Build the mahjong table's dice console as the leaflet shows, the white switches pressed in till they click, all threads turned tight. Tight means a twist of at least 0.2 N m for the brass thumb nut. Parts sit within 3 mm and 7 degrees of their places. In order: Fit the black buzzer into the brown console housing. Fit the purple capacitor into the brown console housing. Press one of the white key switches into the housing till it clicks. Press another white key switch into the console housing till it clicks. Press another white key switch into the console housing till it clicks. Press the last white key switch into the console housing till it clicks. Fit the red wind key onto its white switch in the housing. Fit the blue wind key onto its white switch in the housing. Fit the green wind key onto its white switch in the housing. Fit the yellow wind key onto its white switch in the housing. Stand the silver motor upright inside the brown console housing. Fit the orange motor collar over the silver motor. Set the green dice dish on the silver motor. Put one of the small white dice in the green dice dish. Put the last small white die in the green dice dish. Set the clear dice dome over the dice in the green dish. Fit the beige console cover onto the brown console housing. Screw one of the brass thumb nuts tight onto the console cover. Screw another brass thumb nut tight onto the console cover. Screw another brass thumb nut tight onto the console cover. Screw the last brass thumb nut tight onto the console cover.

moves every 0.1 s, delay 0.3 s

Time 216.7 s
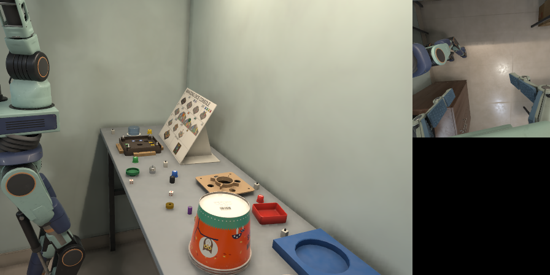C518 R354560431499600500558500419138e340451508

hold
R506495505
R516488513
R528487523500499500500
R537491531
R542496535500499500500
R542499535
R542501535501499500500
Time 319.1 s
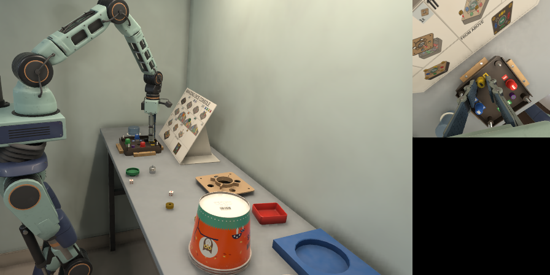C518 R441617615501600499498500400028e409481568

R501472497
R503469483500498500500
R505475467500497500511
R507483455500497500500
R507489450500496501500
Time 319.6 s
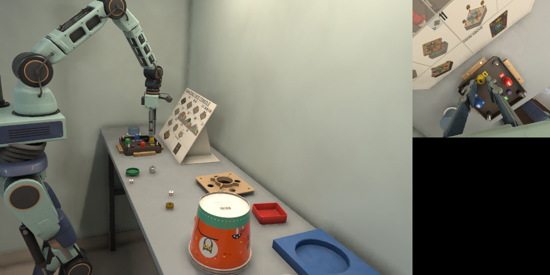C518 R442606611501600500500500400028e406475563

R507495448500496501500
R508498449499497500500
R507499449499497500500
R507501449499497500500
R508503448500497500500
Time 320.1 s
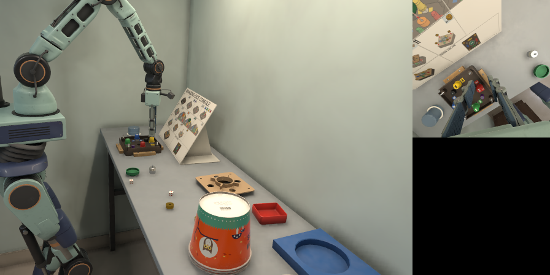C518 R446602586501600500506500400039e405465547

R508505448500496500500
R508507449499496500500
R507511450499497501500e509503473
R506516455499497500500e513507475
R505521460499497500500e515510481
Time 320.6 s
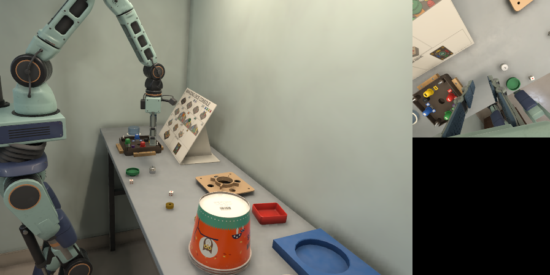C518 R450604558501600500513500401039e407463532

R503522476e515512492
R502521490e513512501
R501512498e508507504
R500504501e502502503
Re500500502
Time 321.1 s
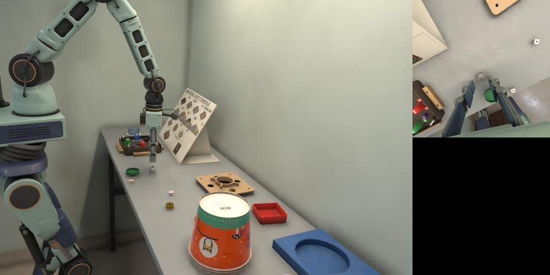C518 R453615541500600500516500401039e415468524

hold
hold
hold
R500507500
R500515501
R501518501
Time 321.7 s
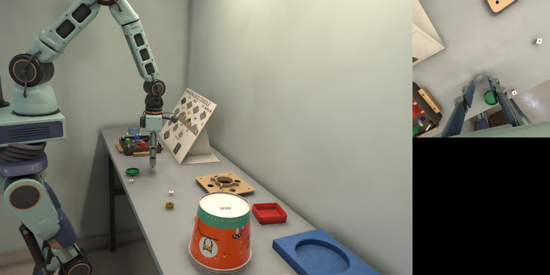C518 R453616542500600499517499401039e415469525

R500514501
R499508501
hold
hold
R500500500500499500482
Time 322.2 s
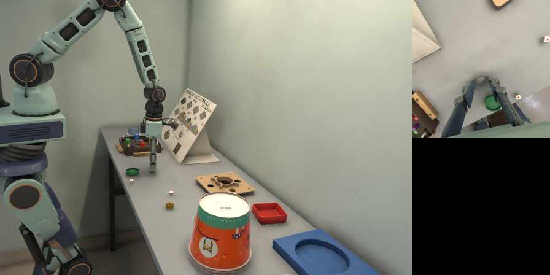C518 R453623542500600499516499401039e420473527

hold
hold
hold
R500497500
R499487503
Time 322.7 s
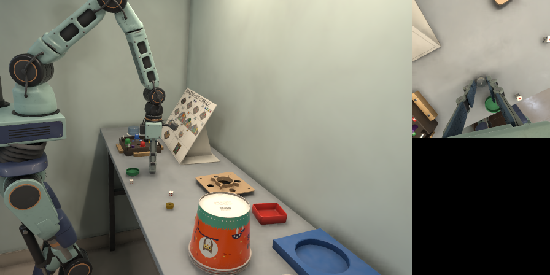C518 R453623542500600499517499402024e420473527

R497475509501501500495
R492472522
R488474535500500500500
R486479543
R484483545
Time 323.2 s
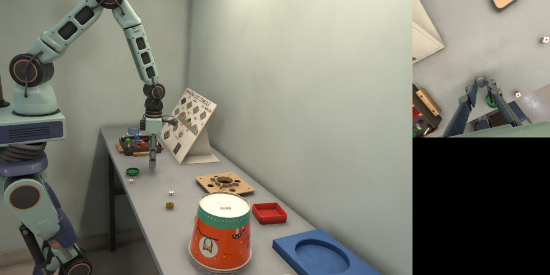C518 R451614547501600500516500401024e414468527

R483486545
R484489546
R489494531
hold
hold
